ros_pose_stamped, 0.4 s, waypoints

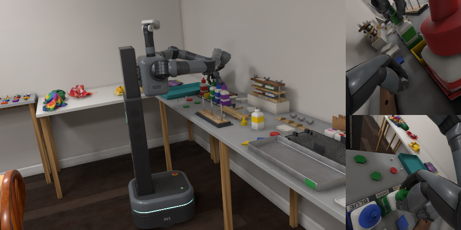R 519 140 133, 1 0 -100, -66 75 -1, 32, tips 17 22 123, 26 71 124, 6 71 124, -13 41 67. L 601 282 19, 1 0 -100, -14 99 0, 4, tips 17 -36 123, 24 -57 124, 6 -57 124, -14 -42 57. Base. Camera -246 -2224 669, 17 94 -29, 97 -21 -10
right_pose: {position: {x: 0.5191, y: 0.1400, z: 0.1333}, orientation: {x: -0.353, y: 0.936, z: -0.002, w: 0.003}}
right_gripper: {position: 0.0320}
right_thumb: {thumb_x: 0.0168, thumb_y: 0.0225, thumb_z: 0.1233}
right_index: {index_x: 0.0257, index_y: 0.0708, index_z: 0.1244}
right_middle: {middle_x: 0.0056, middle_y: 0.0711, middle_z: 0.1241}
right_ring: {ring_x: -0.0131, ring_y: 0.0406, ring_z: 0.0667}
left_pose: {position: {x: 0.6005, y: 0.2819, z: 0.0188}, orientation: {x: -0.069, y: 0.998, z: 0.001, w: 0.003}}
left_gripper: {position: 0.0044}
left_thumb: {thumb_x: 0.0166, thumb_y: -0.0361, thumb_z: 0.1231}
left_index: {index_x: 0.0244, index_y: -0.0571, index_z: 0.1245}
left_middle: {middle_x: 0.0056, middle_y: -0.0569, middle_z: 0.1242}
left_ring: {ring_x: -0.0135, ring_y: -0.0424, ring_z: 0.0565}
base: {forward: 0.0000, left: 0.0000, turn_left: 0.000}

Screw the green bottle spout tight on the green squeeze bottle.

right_pose: {position: {x: 0.5177, y: 0.1403, z: 0.1324}, orientation: {x: 0.033, y: 0.999, z: -0.003, w: 0.004}}
right_gripper: {position: 0.0150}
right_thumb: {thumb_x: 0.0176, thumb_y: 0.0322, thumb_z: 0.1214}
right_index: {index_x: 0.0256, index_y: 0.0656, index_z: 0.1234}
right_middle: {middle_x: 0.0056, middle_y: 0.0670, middle_z: 0.1234}
right_ring: {ring_x: -0.0131, ring_y: 0.0406, ring_z: 0.0637}
left_pose: {position: {x: 0.6005, y: 0.2823, z: 0.0186}, orientation: {x: -0.069, y: 0.998, z: 0.001, w: 0.003}}
left_gripper: {position: 0.0000}
left_thumb: {thumb_x: 0.0171, thumb_y: -0.0452, thumb_z: 0.1201}
left_index: {index_x: 0.0244, index_y: -0.0521, index_z: 0.1235}
left_middle: {middle_x: 0.0056, middle_y: -0.0529, middle_z: 0.1232}
left_ring: {ring_x: -0.0133, ring_y: -0.0417, ring_z: 0.0570}
